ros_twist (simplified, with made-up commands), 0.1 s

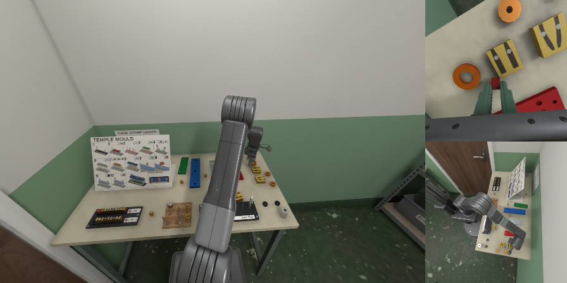R 603 -289 36, 1 0 -100, -93 37 -1, 13. Base. Camera -78 -8 678, 83 -6 -56, -7 -100 0

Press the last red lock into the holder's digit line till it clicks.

twist: {linear: {x: -0.043, y: 0.114, z: 0.157}, angular: {x: 0.00, y: -0.03, z: 0.14}}
gripper: {position: 0.000}
cmd_vel: {linear: {x: 0.000, y: 0.000}, angular: {z: 0.00}}
